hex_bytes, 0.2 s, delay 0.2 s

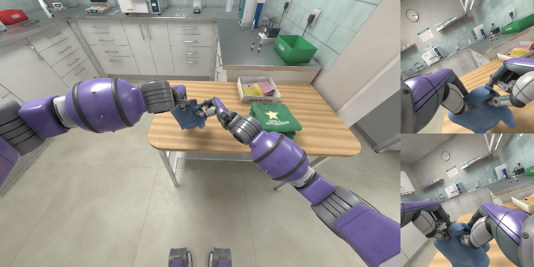R -8 369 412, -82 49 29, 21 -21 95, 1, tips 17 36 123, 16 60 124, 6 45 62, -10 43 56. L -61 360 424, 14 96 26, 1 26 -97, 0, tips 11 -38 124, 17 -56 124, 7 -45 63, -10 -43 56. Base. Head 0 52. Camera 1310, 0 78 62, 100 0 0

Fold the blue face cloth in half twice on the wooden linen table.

7EB80F7D685A7E77C7FF2800800800800800800800800800800800800800800800800800800FFF800800800800800800800800800800800800800800800800800
